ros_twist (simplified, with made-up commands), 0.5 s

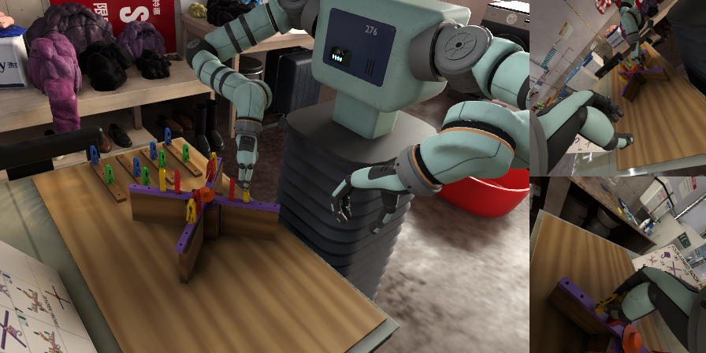R 351 -14 168, 1 2 -100, 72 70 2, 4, tips 13 27 104, 14 50 105, 6 38 54. L 416 337 341, 0 -1 -100, -34 94 -1, 31, tips 12 -18 104, 18 -61 105, 4 -62 105. Base. Camera 831 577 703, -56 -62 -55, -78 62 9

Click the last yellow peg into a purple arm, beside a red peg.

right_twist: {linear: {x: 0.001, y: -0.001, z: -0.011}, angular: {x: 0.00, y: 0.00, z: 0.00}}
right_gripper: {position: 0.000}
right_thumb: {thumb_x: -0.002, thumb_y: -0.012, thumb_z: 0.008}
right_index: {index_x: -0.004, index_y: 0.013, index_z: 0.010}
right_middle: {middle_x: 0.000, middle_y: 0.000, middle_z: 0.000}
left_twist: {linear: {x: 0.000, y: 0.000, z: 0.000}, angular: {x: 0.00, y: 0.00, z: 0.00}}
left_gripper: {position: 0.031}
left_thumb: {thumb_x: 0.000, thumb_y: 0.000, thumb_z: 0.000}
left_index: {index_x: 0.000, index_y: 0.000, index_z: 0.000}
left_middle: {middle_x: 0.000, middle_y: 0.000, middle_z: 0.000}
cmd_vel: {linear: {x: 0.000, y: 0.000}, angular: {z: 0.000}}
